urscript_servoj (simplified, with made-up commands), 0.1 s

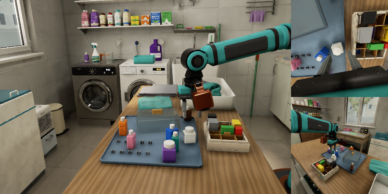R joints -25 2 99 0 79 -83, 619 254 945, 0 0 -100, -95 -30 0, 50. Base. Camera 541 1150 1293, 28 -91 -29, -96 -29 -3
servoj([-0.4279, 0.0315, 1.7332, -0.0018, 1.3763, -1.4458])
rq_move(139)
set_base([0.000, 0.000, 0.0000])

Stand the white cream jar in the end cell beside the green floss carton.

servoj([-0.4323, 0.0517, 1.7318, -0.0010, 1.3548, -1.4598])
set_base([0.000, 0.000, -0.0001])
